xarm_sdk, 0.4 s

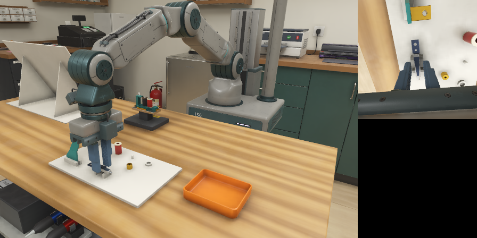R 740 -17 37, 0 0 -100, -100 0 0, 22. Base. Camera 1090 413 353, -79 -50 -36, -54 84 1
arm.set_servo_cartesian([739.9, -17.4, 37.2, 179.9, -0.1, -90.3])
arm.set_gripper_position(166)
base.move(0.0, 0.0, 0.0)

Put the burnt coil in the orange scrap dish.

arm.set_servo_cartesian([704.0, -33.1, 81.3, 179.9, -0.1, -90.3])
arm.set_gripper_position(236)
base.move(-0.1, 0.0, 0.0)
